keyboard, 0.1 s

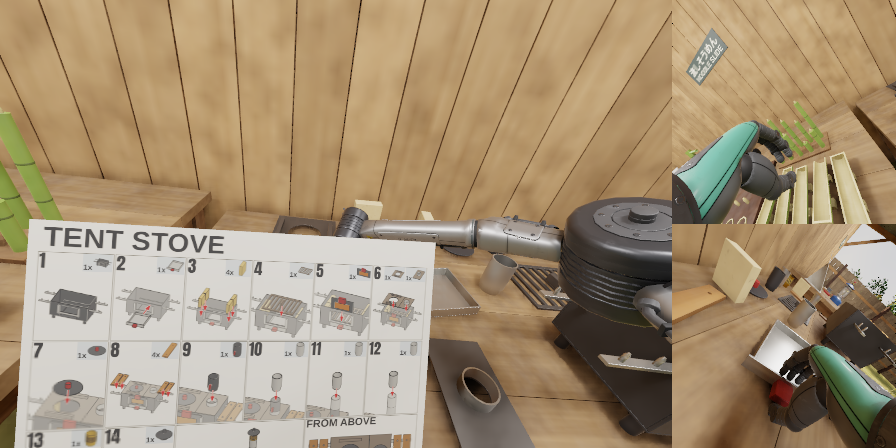R 191 394 417, 19 98 4, 97 -20 17, 44, tips 15 17 124, 21 77 125, 4 77 126, -12 77 122, -28 79 109. L -498 92 61, -12 88 46, 24 48 -85, 20, tips 15 -30 124, 24 -64 125, 6 -65 125, -10 -41 66, -21 -39 60. Base. Head -17 6. Camera 414, 6 50 87, 99 -13 0

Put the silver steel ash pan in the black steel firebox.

R> f2 s1
